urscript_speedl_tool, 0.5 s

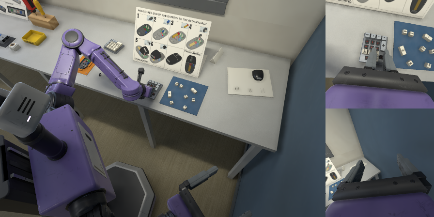R 108 473 73, 87 7 49, 50 -6 -87, 94. L -118 855 647, 31 74 59, 89 0 -46, 21. Camera 915, -5 85 52, 100 6 0

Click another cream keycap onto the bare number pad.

speedl(in_tool([0.000, 0.001, 0.000, 0.00, 0.00, 0.00]), a=5) # right
rq_move(0) # right
speedl(in_tool([0.005, 0.155, 0.094, 0.52, -0.09, -0.61]), a=5) # left
rq_move(197) # left
